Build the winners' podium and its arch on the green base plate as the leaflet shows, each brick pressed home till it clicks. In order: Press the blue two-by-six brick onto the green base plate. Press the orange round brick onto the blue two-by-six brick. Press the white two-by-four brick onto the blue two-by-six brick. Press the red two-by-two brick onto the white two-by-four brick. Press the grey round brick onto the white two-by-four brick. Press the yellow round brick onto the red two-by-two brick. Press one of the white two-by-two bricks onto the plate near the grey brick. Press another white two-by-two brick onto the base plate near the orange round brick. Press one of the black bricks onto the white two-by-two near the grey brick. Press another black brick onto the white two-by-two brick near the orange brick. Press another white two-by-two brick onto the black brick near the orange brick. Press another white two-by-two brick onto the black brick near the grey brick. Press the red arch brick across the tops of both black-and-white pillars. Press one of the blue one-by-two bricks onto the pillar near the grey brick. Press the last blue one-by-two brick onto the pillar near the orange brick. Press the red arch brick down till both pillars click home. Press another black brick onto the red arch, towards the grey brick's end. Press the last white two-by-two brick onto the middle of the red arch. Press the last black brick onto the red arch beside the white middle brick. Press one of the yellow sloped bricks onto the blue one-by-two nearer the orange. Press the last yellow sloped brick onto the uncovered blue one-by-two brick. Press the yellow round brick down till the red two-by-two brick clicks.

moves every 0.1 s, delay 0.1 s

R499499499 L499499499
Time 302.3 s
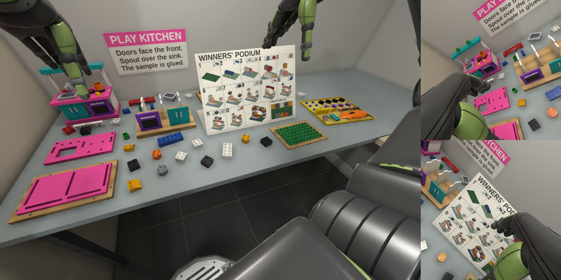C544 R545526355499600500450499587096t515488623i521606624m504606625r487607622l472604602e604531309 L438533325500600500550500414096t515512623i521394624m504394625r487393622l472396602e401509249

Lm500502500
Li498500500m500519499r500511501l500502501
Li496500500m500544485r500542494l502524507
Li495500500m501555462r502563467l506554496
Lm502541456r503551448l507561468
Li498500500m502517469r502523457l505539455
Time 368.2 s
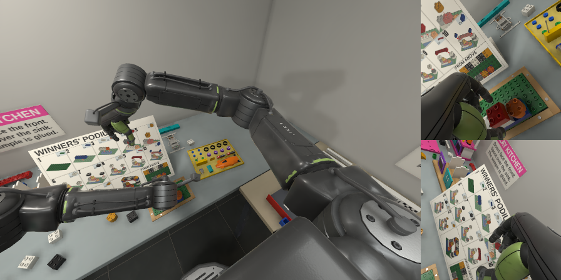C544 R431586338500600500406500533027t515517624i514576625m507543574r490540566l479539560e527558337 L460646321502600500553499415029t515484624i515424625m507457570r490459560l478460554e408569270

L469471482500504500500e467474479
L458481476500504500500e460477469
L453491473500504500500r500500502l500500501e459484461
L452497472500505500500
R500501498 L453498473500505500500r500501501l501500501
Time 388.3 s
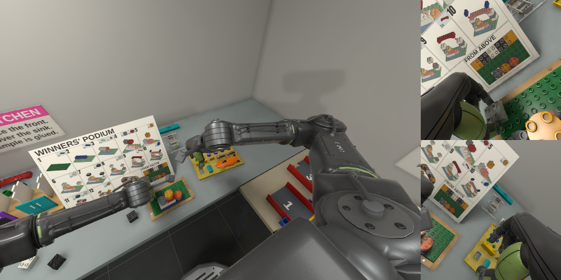C544 R486615340500600500440500580027t515517624i515576625m506544574r490540566l479539559e578573330 L437657326500600498550499414014t514474624i515434625m506455562r490457556l478458551e396582256

L500503499
L502501500
L502500500
L499500499
L498500499
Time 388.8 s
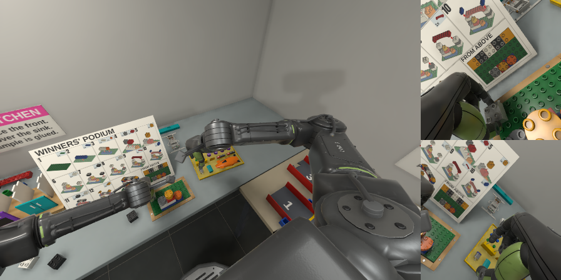C544 R486615340500600500440500580027t515517624i515576625m506544574r490540566l479539559e578573330 L437659326500600498549498413014t513474624i515434625m506455562r490457556l478458551e397582256

L500500501
L500502501
L499507498t506463484
L499510496499499500500
L498512496
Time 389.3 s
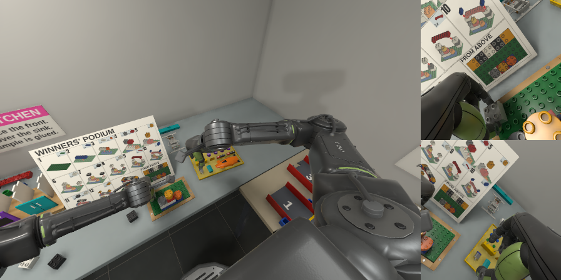C544 R486615341500600500440500580027t515517624i515576625m506544574r490540566l479539559e577573330 L437659327500600498549499413014t512474624i515434625m506455562r490457556l478458551e397583257

R499499500 L498514496498500500500
hold
hold
hold
L499504496499500500500
L500497496500500500500e498496501
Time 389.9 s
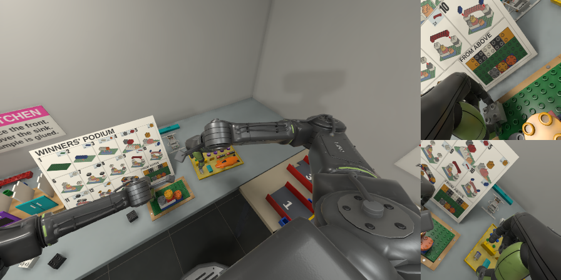C544 R486615341500600500440500580027t515517624i515576625m506544574r490540566l479539559e577573331 L437660328500600498550498413015t512475624i515435625m506455562r490457556l478458551e397583257

L500495497
L500494497
hold
hold
L500498499
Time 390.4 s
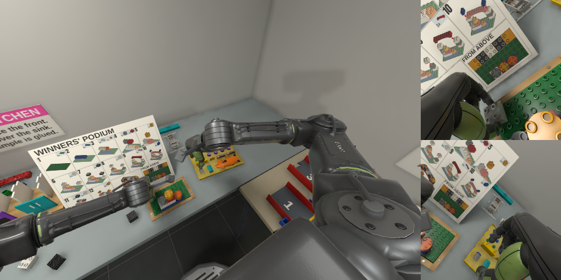C544 R486615340500600500440500580027t515517624i515576625m506544574r490540566l479539559e578573330 L437658326500600497550498413015t512475624i515435625m506455562r490457556l478458551e396581256

hold
hold
hold
L500500499501493501500
L501501498502487501500
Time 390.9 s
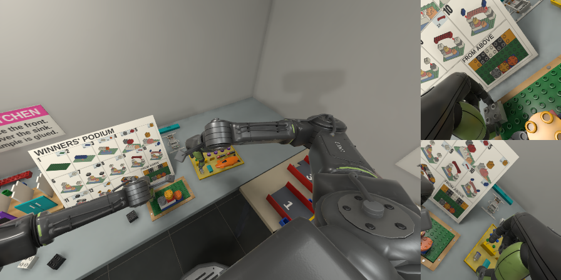C544 R487615340500600500440500580027t515517624i515576625m506544574r490540566l479539559e578573330 L437657326500600497550498413015t512475624i515435625m506455562r490457556l478458551e396581257

L501503498502490500500
L500504498
L500502500
L501500501
L500500500
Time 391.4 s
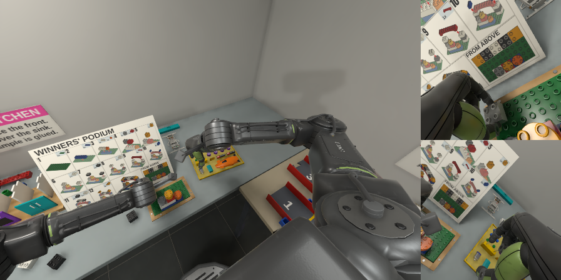C544 R486615340500600500440500580027t515517624i515576625m506544574r490540566l479539559e577573330 L438659326499600500561500420015t512475624i515435625m506455562r490457556l478458551e399584258

L498500499
L499499500
L500500501
L500504499
L500508497499500500500
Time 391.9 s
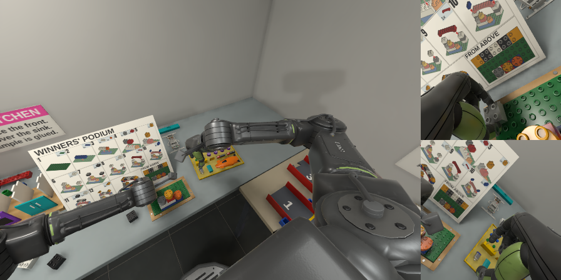C544 R486615340500600500440500580027t515517624i515576625m506544574r490540566l479539559e577573330 L438659327499600499560500420015t512475624i515435625m506455562r490457556l478458551e399584258

L499510497
L499512497
L499511496499500500500
hold
hold
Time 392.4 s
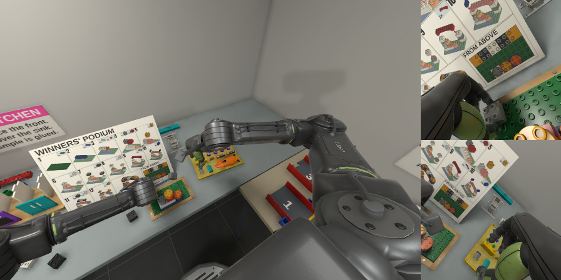C544 R486615341500600500440500580027t515517624i515576625m506544574r490540566l479539559e577573331 L437660328499600499561500420015t511474624i515435625m506455562r490457556l478458551e399585259

L499505497t504480495i503519494e500499500
L499501497500500500500t500499500i500500501
L500500497t500502500i500498500
Lt500503500i500496500
Lt501509500i500491500m500501503r500501502l500501501
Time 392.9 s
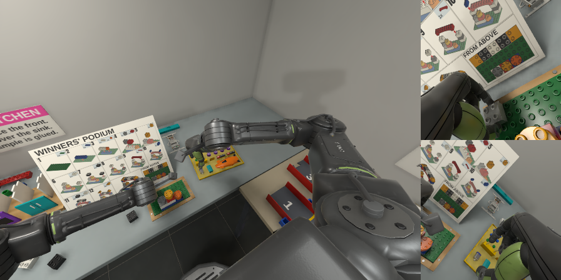C544 R486615341500600500440500580027t515517624i515576625m506544574r490540566l479539559e577573330 L438660327499600498561499420018t511477624i515433626m506455562r490457556l478458551e400584258

L500498498t503509500i500489500m500502507r500503503l500501504
L500486498501501500500i500494500m500502507r500502506l500501503
L499471498t502500500i500499500m500500506r500501504l501501506
L494459495500504500500m500499505l501501504e484476496
L487454491500508500500m500499504r500500502l501501504e476468489
